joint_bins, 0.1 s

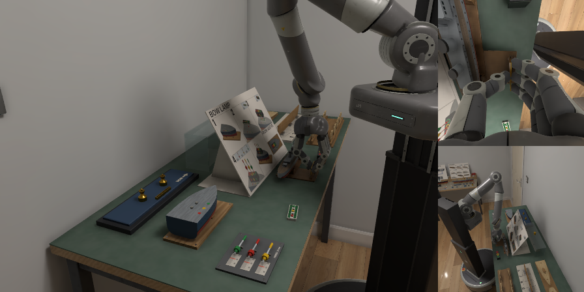R joints 30 52 -39 143 83 33 66, 131 -256 850, -8 8 -99, -69 72 12, 0, tips 0 -12 175, 30 8 178, 0 9 177, -30 10 178. Torso joints 869. Base. Camera 820 664 1334, -33 -88 -35, -93 36 -2

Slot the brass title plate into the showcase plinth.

113 118 120 130 107 130 154 0 128 128 128 128 128 128 128 128 128 128 128 128 128 128 128 128
